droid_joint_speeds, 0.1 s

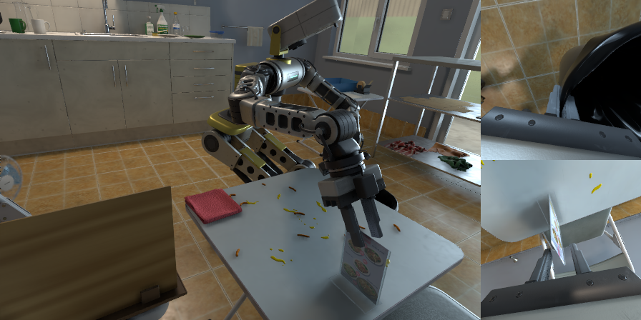R joints 78 69 -66 48 80 -65 11, 528 -659 673, 48 -17 -86, 53 84 13, 36. L joints 58 12 -90 87 56 -75 -67, 397 -28 429, 7 -10 -99, 57 -81 12, 6. Torso joints 89. Base. Camera 531 -1155 1012, -44 79 -41, 86 51 4

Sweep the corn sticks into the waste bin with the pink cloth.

[0.23, 0.07, 0.05, 0.13, -0.19, -0.29, 0.03, 0.61, 0.00, 0.00, 0.00, 0.00, 0.00, 0.00, 0.00, 1.00, 0.000, 0.000, 0.000, 0.00]
